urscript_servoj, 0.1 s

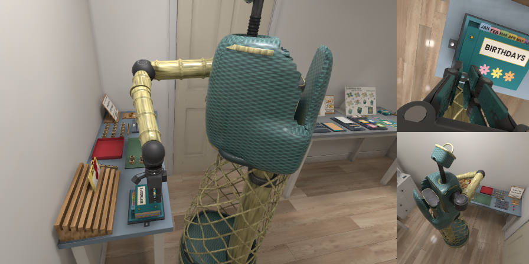R joints 86 -21 66 104 -99 -69 -82, 291 370 917, 0 0 -100, 51 -86 0, 13. Torso joints 826. Base. Camera -16 912 1596, 23 -84 -50, -95 -30 8
servoj([1.5070, -0.3733, 1.1461, 1.8229, -1.7339, -1.2004, -1.4393])
rq_move(225)
set_torso([0.826])
set_base([0.000, 0.000, 0.0000])

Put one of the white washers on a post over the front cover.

servoj([1.4676, -0.3672, 1.1552, 1.8160, -1.7642, -1.2299, -1.4414])
rq_move(255)
set_torso([0.825])
set_base([0.000, 0.000, 0.0004])
